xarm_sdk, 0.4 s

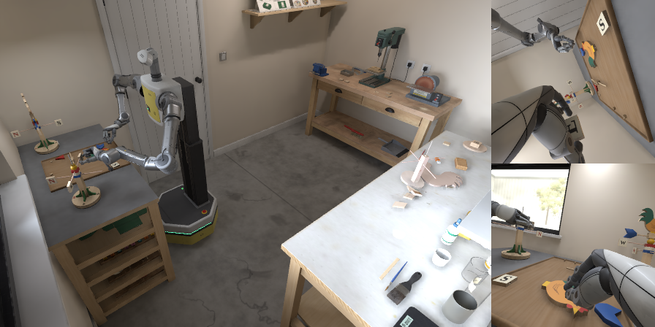R 402 -247 936, 40 50 -77, 89 -1 46, 0, tips 18 45 134, 26 55 136, 7 53 135, -11 45 65. L 636 69 1061, 88 -41 -24, 42 91 -3, 33, tips 14 -16 124, 16 -84 125, 7 -47 71, -11 -45 63. Base. Camera 750 1804 2081, -50 -63 -59, -78 62 0
right.set_servo_cartesian([402.1, -247.0, 936.1, 149.0, -26.7, 104.5])
right.set_gripper_position(0)
right.move_thumb(17.7, 45.2, 133.5)
right.move_index(26.1, 55.2, 135.5)
right.move_middle(6.9, 53.3, 134.5)
right.move_ring(-11.1, 44.8, 64.8)
left.set_servo_cartesian([636.0, 68.9, 1061.3, -172.4, 76.2, 162.6])
left.set_gripper_position(274)
left.move_thumb(13.9, -16.2, 124.1)
left.move_index(16.3, -84.4, 125.3)
left.move_middle(6.6, -47.3, 71.4)
left.move_ring(-10.8, -44.9, 63.3)
base.move(0.0, 0.0, 0.0)

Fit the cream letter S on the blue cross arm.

right.set_servo_cartesian([402.2, -247.1, 936.0, 149.0, -26.7, 104.5])
right.move_thumb(17.7, 47.0, 133.5)
right.move_index(25.2, 52.3, 134.5)
right.move_middle(6.9, 53.0, 134.4)
right.move_ring(-11.4, 44.6, 64.2)
left.set_servo_cartesian([617.8, 75.1, 1063.9, -174.2, 75.8, 160.4])
left.set_gripper_position(295)
left.move_thumb(13.2, -15.8, 125.9)
left.move_index(16.2, -86.5, 127.6)
left.move_middle(6.6, -46.8, 79.8)
left.move_ring(-10.8, -43.7, 70.5)
base.move(0.0, 0.1, 0.0)
